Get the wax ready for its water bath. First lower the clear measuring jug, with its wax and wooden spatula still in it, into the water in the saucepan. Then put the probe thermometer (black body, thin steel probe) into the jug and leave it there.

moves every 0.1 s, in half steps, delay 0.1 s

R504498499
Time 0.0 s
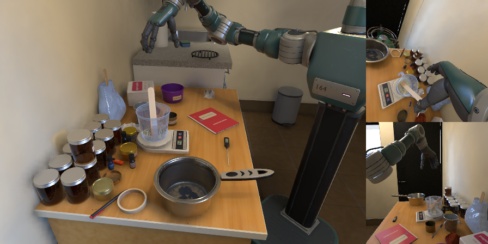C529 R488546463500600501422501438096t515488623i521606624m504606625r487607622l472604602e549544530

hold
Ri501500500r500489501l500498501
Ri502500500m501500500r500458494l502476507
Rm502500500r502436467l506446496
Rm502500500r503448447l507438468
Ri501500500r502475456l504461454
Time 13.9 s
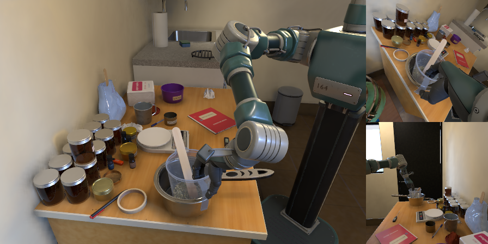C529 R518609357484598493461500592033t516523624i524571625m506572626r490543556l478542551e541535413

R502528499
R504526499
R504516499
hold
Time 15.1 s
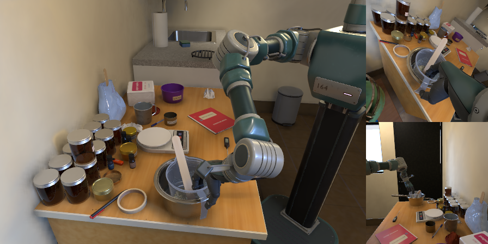C529 R518615357484598493461500592033t516523624i524571625m506572625r490543556l478542551e541538412

hold
hold
hold
Rt500522494m499488496
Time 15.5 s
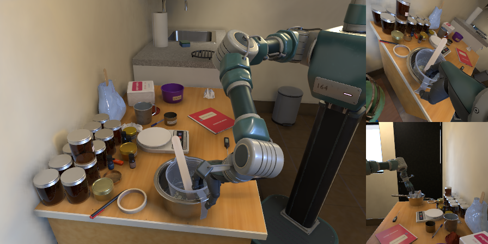C529 R518615357484598493461500592033t516523624i524571625m506572625r490543556l478542551e541538412

hold
hold
hold
hold
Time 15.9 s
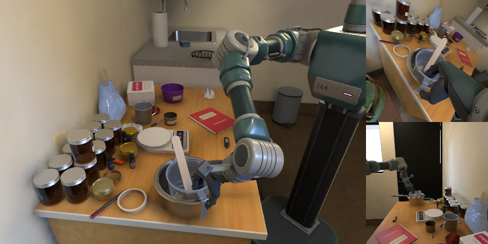C529 R518615357484598493461500592033t515523624i524571625m506572625r490543556l478542551e541538412

hold
R504498501499500498500
hold
hold
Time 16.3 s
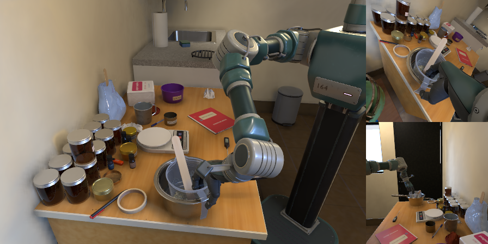C529 R518615357484599493461500592033t515523624i524571625m506572625r490543556l478542551e541538413

hold
Rt500520495i500491498m500489497
Rt500509498i500496499m500495498
Rt500499500i500501500m499500500
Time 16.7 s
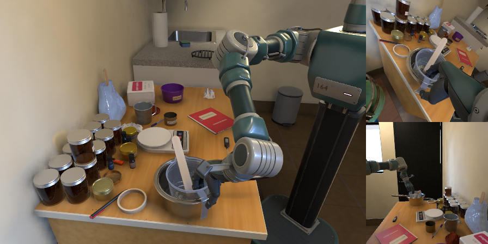C529 R518615357484599493461500592033t515523624i524571625m506572625r490543556l478542551e541538413

Rm500501500
Rt500498500i500502500m500501500
R502500499t500498500i500502500m500502500
Rt500496500i500504500m500504500
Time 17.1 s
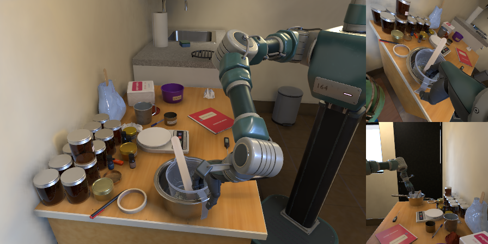C529 R518615357484599493461500592037t515521624i524573625m506574626r490543556l478542551e541538413

Rt500493500i500507500m500506500r500498504l500499504
Rr500499504l500499503
Rr500498507l501498506
Rl500499503
